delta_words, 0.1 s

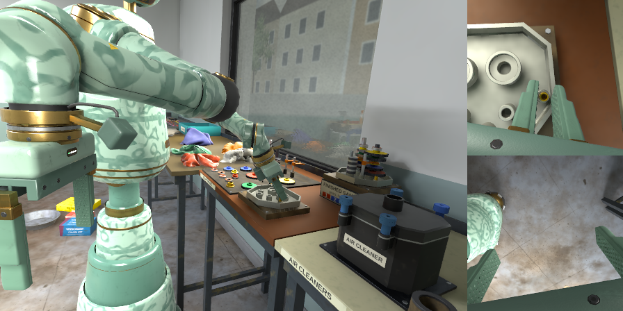R -194 172 270, 0 100 0, 4 0 -100, 110. L 166 281 758, 49 87 7, 13 0 -99, 17. Base. Camera 338, 1 21 98, 100 -6 0

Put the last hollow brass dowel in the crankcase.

R right 1 down 1 L right 1 up 16 away 20 ccw 1 B500500500
